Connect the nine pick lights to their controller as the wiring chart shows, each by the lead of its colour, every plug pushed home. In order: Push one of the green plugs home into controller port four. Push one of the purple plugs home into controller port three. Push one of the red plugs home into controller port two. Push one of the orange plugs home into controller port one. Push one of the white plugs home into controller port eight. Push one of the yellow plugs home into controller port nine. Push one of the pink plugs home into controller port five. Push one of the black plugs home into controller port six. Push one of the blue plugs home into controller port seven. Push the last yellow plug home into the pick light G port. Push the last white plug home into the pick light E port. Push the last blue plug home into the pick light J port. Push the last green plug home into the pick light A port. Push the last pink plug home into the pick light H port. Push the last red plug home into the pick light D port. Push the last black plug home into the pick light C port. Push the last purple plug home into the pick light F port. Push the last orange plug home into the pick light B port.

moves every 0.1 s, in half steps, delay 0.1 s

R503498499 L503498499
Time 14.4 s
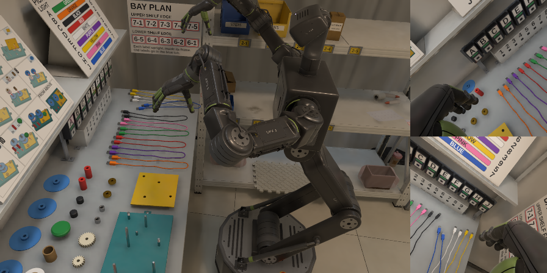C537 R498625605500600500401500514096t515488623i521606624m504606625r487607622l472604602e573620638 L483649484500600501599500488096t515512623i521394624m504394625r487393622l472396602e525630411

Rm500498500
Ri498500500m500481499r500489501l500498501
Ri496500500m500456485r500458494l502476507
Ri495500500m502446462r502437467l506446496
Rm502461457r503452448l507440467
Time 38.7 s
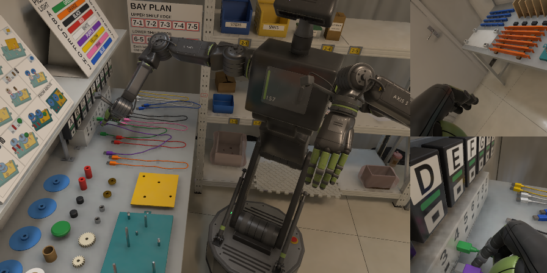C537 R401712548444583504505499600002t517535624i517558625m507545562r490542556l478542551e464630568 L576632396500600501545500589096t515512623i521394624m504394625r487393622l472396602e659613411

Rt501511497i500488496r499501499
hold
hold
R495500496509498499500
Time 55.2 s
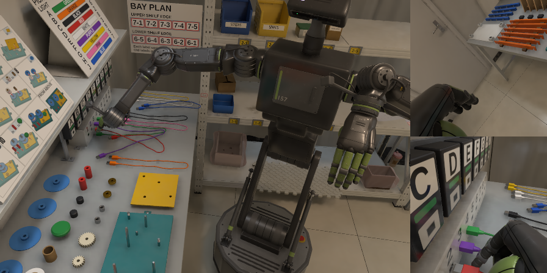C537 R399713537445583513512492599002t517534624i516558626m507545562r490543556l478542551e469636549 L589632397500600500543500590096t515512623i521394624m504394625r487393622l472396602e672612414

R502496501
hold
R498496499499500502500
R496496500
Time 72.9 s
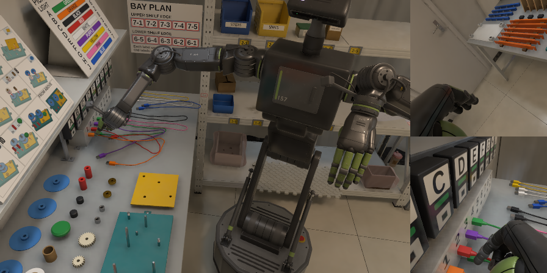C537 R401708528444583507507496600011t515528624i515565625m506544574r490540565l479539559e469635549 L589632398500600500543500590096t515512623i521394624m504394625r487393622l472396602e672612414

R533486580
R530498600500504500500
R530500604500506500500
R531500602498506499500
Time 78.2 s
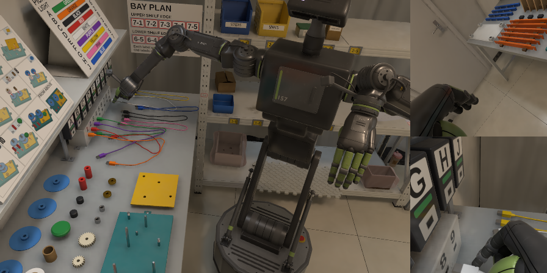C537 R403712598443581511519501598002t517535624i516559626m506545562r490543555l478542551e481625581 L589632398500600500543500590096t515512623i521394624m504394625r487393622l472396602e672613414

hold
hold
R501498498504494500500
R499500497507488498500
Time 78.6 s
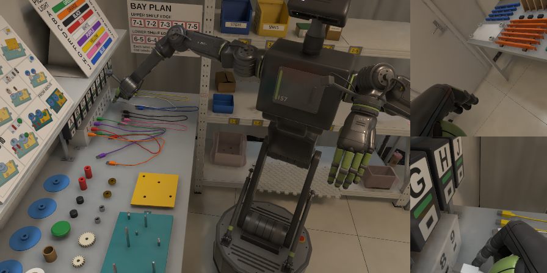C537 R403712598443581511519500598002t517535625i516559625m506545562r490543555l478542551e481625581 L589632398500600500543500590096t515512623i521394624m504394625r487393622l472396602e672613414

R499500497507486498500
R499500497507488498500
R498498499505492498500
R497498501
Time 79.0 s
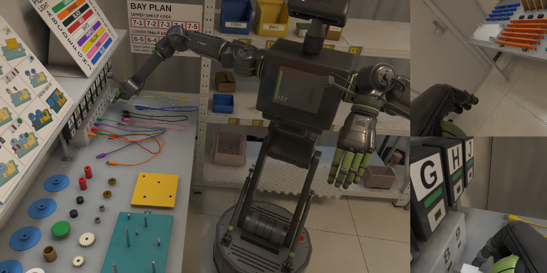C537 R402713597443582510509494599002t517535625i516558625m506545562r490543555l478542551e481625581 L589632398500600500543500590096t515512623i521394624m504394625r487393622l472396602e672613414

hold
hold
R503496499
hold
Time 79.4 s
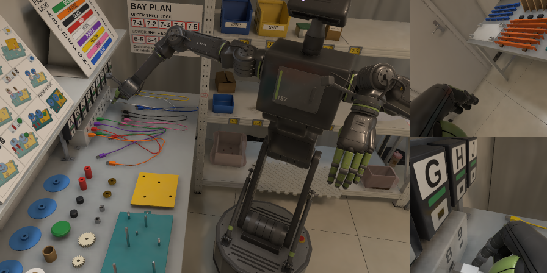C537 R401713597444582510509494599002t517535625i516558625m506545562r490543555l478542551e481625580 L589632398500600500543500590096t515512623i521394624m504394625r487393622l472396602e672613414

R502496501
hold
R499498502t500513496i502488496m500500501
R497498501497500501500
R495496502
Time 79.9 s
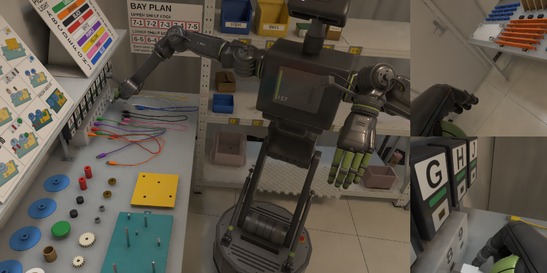C537 R401713597444582510509494599002t517535625i516559626m506545562r490543555l478542551e481625580 L589632398500600500543500590096t515512623i521394624m504394625r487393622l472396602e672613414

R493496502
R490496498
R489496500
R492498499t502515495i503485494
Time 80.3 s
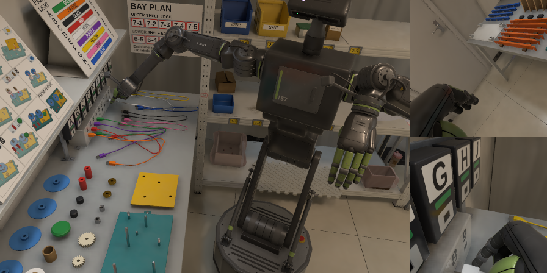C537 R399713598443582509509495599002t515535624i516559626m506545563r490543555l478542551e480626579 L589632398500600500543500590096t515512623i521394624m504394625r487393622l472396602e672613414

Rt503518494i503482493
Rt504520492i504479491
Rt504523491i504477490
Rt504525490i504474488
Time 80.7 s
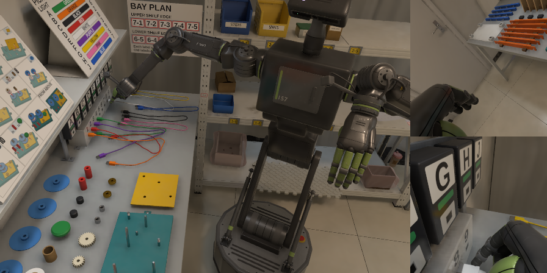C537 R399713598444582509509495599001t516536624i519559626m506545563r490543555l478542551e480626578 L589632398500600500543500590096t515512623i521394624m504394625r487393622l472396602e672612414

Ri502473487
Rt503525489
R498496499t505529487i506471486
R493496497t505531485i506468483
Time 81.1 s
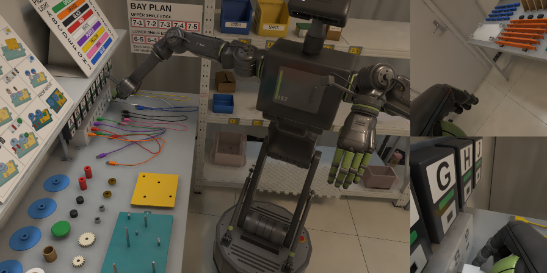C537 R398713597443582509509495599001t515536624i516559625m506545563r490543555l478542551e480626578 L589632398500600500543500590096t515512623i521394624m504394625r487393622l472396602e672612414

R488498497t504526489i505474488
Rt502510497i502489497
R496500499t501499500i500501500
R500500500t501496500i499502499
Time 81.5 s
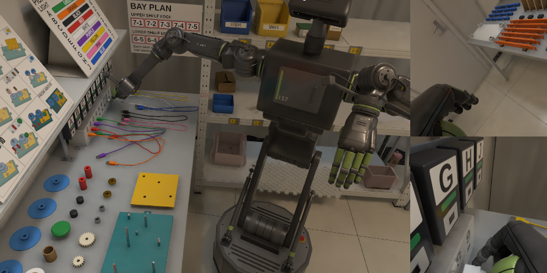C537 R398712598444582509509495599001t514536624i516560626m506545563r490543555l478542551e479627577 L589632398499600500543500590096t515512623i521394624m504394625r487393622l472396602e672612414

R504500501i499502499
R514502501i500501500
R523500501500502500500
R519498501t500499500m500500501r500499501l500500501
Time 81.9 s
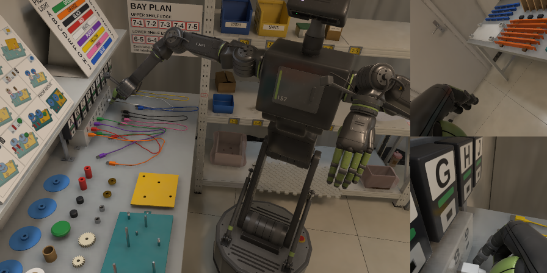C537 R399714598443582509509495599006t515533624i515563625m506545563r490543555l478542551e480626578 L589632398500600500543500590096t515512623i521394624m504394625r487393622l472396602e672612414

Rm500498504r500498504l500498504
Rm500499503r500497505l500499503
Rt500499501m500499507r500499506l501498505
Rl500500503
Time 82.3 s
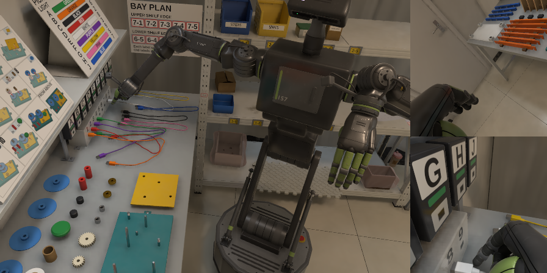C537 R400714598443582510510495599006t515532624i516563626m506543566r490540560l478540554e480626579 L589632398500600500543500590096t515512623i521394624m504394625r487393622l472396602e672613414

Rr500500502l500500503
R504496500m500500502r500500502l500500502
R506496500m500500502r500500502
Rm500500502r500500502l501500501
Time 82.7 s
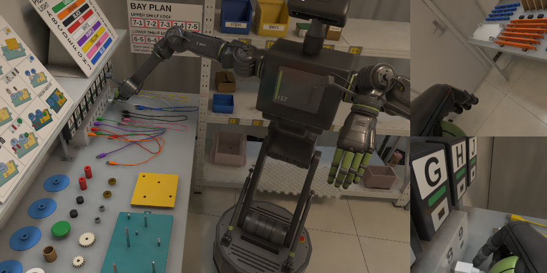C537 R401714598444582510510495599007t515531625i516563626m507543572r490540564l478540558e480626579 L589632398500600500543500590096t515512623i521394624m504394625r487393622l472396602e672613414

Rm500500502r500500502l501500501
Rt500506500i500494500m500501502l501499501
hold
Rt501506500i501494500
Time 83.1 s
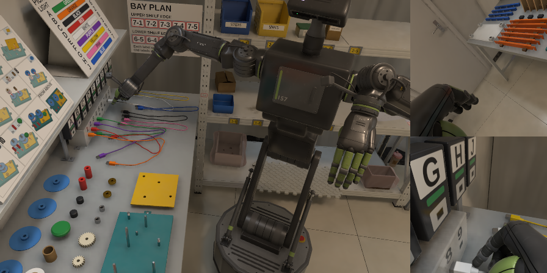C537 R401714598444582510510495599003t515534625i515560626m507543574r490540566l479539559e480626579 L589632398500600500543500590096t515512623i521394624m504394625r487393622l472396602e672613414

Rt501502499
Rt501511496i502489496m500500498r500500499l500500499
Rt502520492i503480491m500500497r500500497l500500498
Rt503525489i504475488m500500497l501500497
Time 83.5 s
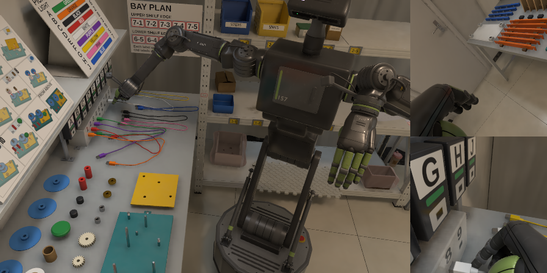C537 R401714598444582510510495599000t514537624i516556626m507544573r490540565l479539559e480626580 L589632398500600500543500590096t515512623i521394624m504394625r487393622l472396602e672613414

R492496493t504527488i505474487m500500497r500500497
R482496486t505529486i506472485m500500497r500500497l501500497
R477498482t506530485i506469483m500500497r500500497
R471500482m500500497r500500497l500500498
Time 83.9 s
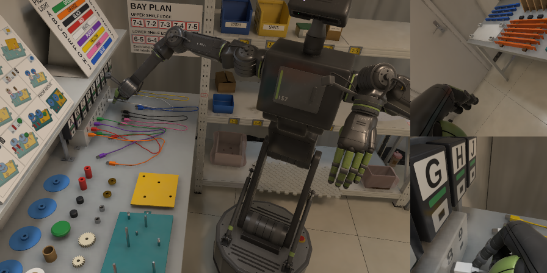C537 R400713598444582511511494599000t512541623i516556625m507544569r490540561l480539555e480626579 L589631398499600500543500590096t515512623i521394624m504394625r487393622l472396602e672613414

R472500483m500500497r500500497l500500498
hold
R474502485t507528486i507466482m500500497r499501498l500501498
hold
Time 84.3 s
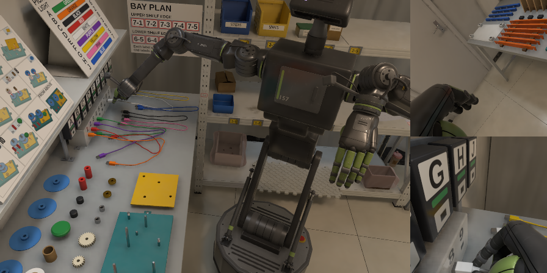C537 R400713597445582512512494599000t512542622i516558626m507544566r491540558l479539553e479627577 L590631398499600500543500590096t515512623i521394624m504394625r487393622l472396602e672612414

hold
R472504483t507528486m500501498r500501499l500501499
R472506478
R472508474
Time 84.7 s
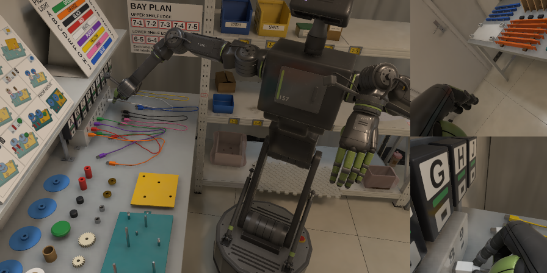C537 R400713597445582512512494599000t512543622i516559626m507545563r490541557l479541551e479627577 L590631398499600500543500590096t515512623i521394624m504394625r487393622l472396602e672612414

R470510473r500501499l500501500
R475508477
hold
hold
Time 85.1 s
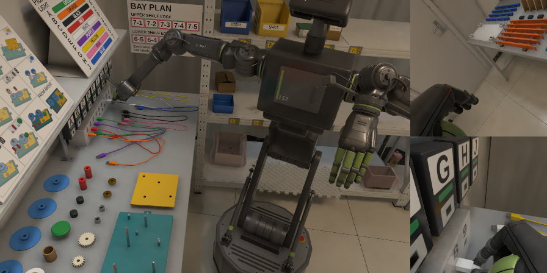C537 R399714596445582512513494599000t513544622i515560626m507545563r490542556l478542551e478628575 L590631398499600500543500590096t515512623i521394624m504394625r487393622l472396602e672612414

hold
hold
hold
hold
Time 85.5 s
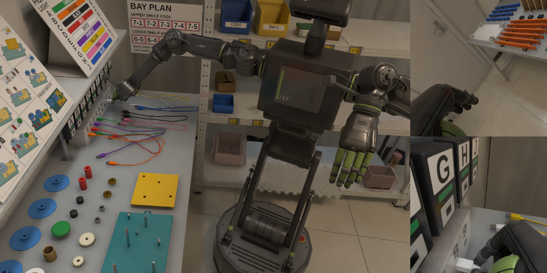C537 R399714596445582512513494599000t513544622i515560626m507545563r490542556l478542551e478628575 L590631398499600500543500590096t515512623i521394624m504394625r487393622l472396602e672612414

hold
R485502490r500501500
R494500500t505521490i506468485m500499501r500500501l500500501
R497498501t503505497i503485494m500501504r500499504l501499504
R500498500t502490501i500502498m499499509r500498508l501498507
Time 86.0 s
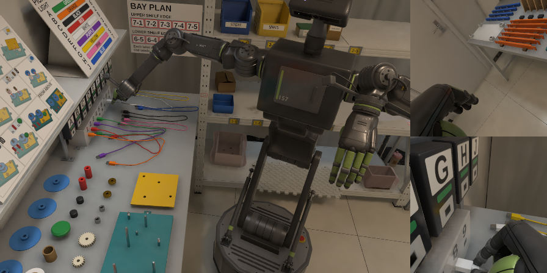C537 R399714596444582511511494599000t513543623i516559626m507545563r490543556l478542551e478627576 L590631398499600500543500590096t515512623i521394624m504394625r487393622l472396602e672612414

R503494497t501487501i499507499m499499505r500499505l500499504e506498511
R509488495t501486502i499508500m500500503e508498518
R518476498t500492501i499506500m500500502r500500502l500500502e519492529
R525464501t500498500i500501500l500500502
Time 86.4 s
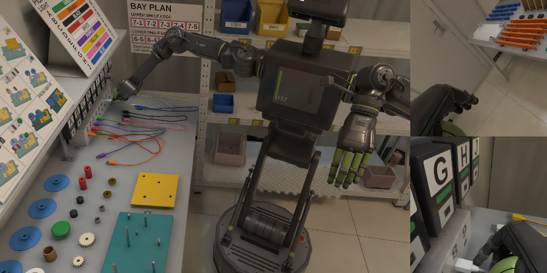C537 R400713596444582510510495599009t515530624i515564625m506544570r490541563l478540557e480626579 L589632398500600500543500590096t515512623i521394624m504394625r487393622l472396602e672613414

R532458511t500501500m500500502r500500502
R537462525498500499500m500500502r500500502l501499501
R541480555498502499500
R542496579496502500500m500499501e539482539
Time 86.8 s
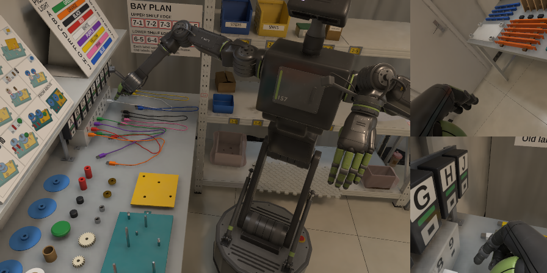C537 R406705599444582509510495599012t515528624i515566625m506544573r490541565l478540559e487622588 L589632398500600500543500590096t515512623i521394624m504394625r487393622l472396602e672613414

R541504591e541486538
R541506591496502499500e537490532
R540512584496502499500e529496524
R536520572e518502515
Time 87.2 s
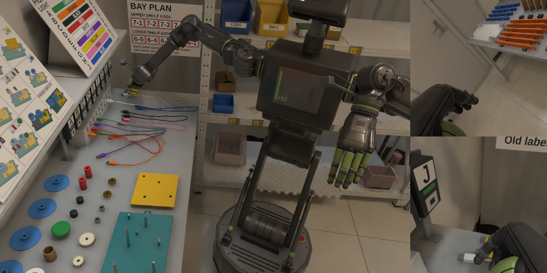C537 R415706618444583508511498599011t515528624i515565625m506543574r490541566l479539560e496618596 L589632398500600500543500590096t515512623i521394624m504394625r487393622l472396602e672613414

R526528553498502499500e508512507
R515530534498502499500
R509518516
hold
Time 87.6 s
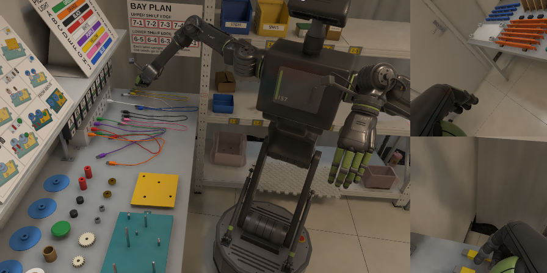C537 R421712630445583507512500599011t515528624i515565625m506543574r490541566l479539560e498620599 L589632398500600500543500590096t515512623i521394624m504394625r487393622l472396602e672613414

R503496499
hold
hold
hold
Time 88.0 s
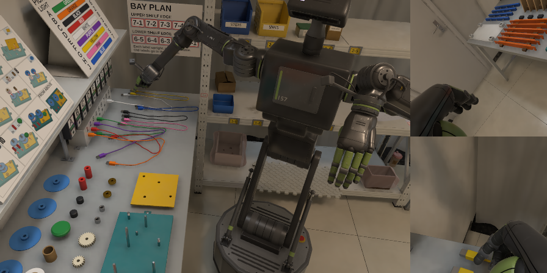C537 R421713631445583507512500599011t515528624i515565625m506543574r490541566l479539560e498621598 L589632398500600500543500590096t515512623i521394624m504394625r487393622l472396602e672613414

R501500498
hold
hold
hold
R483502511499500502500
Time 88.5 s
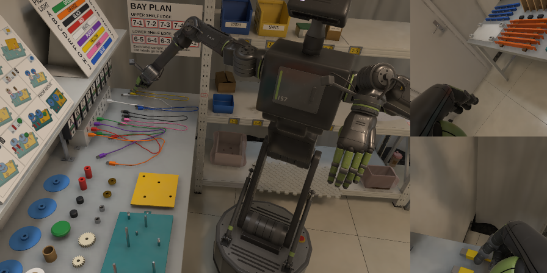C537 R421713630445583507512500599011t515528624i515565625m506543574r490541566l479539560e498621598 L589632398500600500543500590096t515512623i521394624m504394625r487393622l472396602e672613414

R462508521
R452510524500498504500
R452508524e476540478 Le498500499
R466506517501498503500e502554501
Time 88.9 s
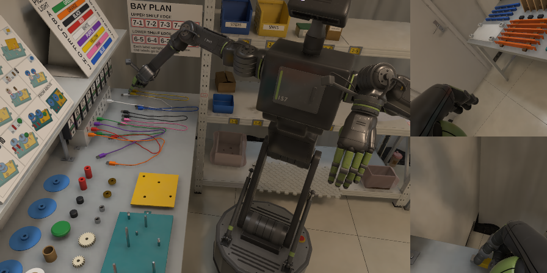C537 R414715634443582506512500599011t515528624i515565625m506543574r490541566l479539560e493625594 L589632398500600500543500590096t515512623i521394624m504394625r487393622l472396602e672613414

R484510509e525566518
R495516507e526566515
R499518497499500502500e514546503
R501516487e506530500
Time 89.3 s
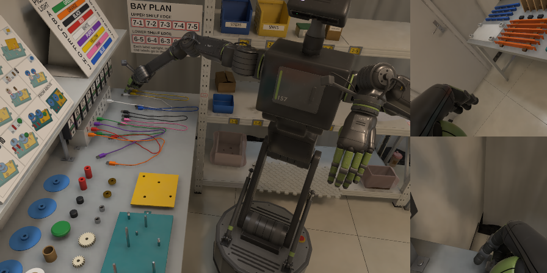C537 R409718637443582506511500599011t515528624i515565625m506543574r490541566l479539560e496638596 L589631398500600500543500590096t515512623i521394624m504394625r487393622l472396602e672613414

R505510483e507516503
R510502480e508506507
R517498483e513496511
R522498487e512494513
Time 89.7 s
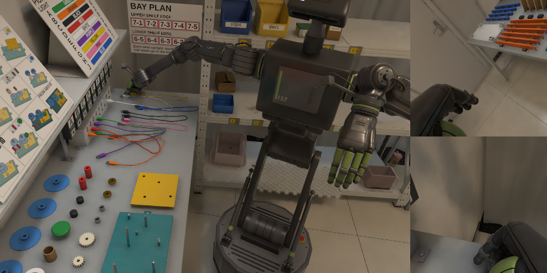C537 R409721634442581506511500599010t516529624i515565625m506543574r490541566l479539560e498642597 L589632398500600500543500590096t515512623i521394624m504394625r487393622l472396602e672613414

R526498493e518492515
R529500498
R528500500
R530500499t499502500i500499501
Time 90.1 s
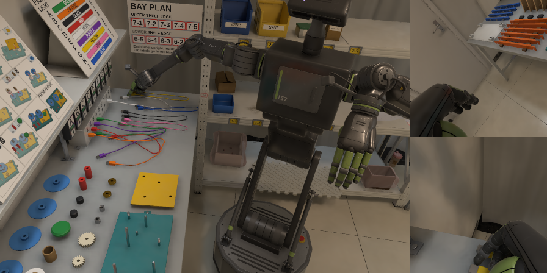C537 R414721632442581506511500599010t516529624i515565625m506543574r490541566l479539560e502640600 L589631398500600500543500590096t515512623i521394624m504394625r487393622l472396602e672612414

R522500500t499505500i500497501
Ri500496500
R503502499t499505500i500494500
Rt499505500i500494500
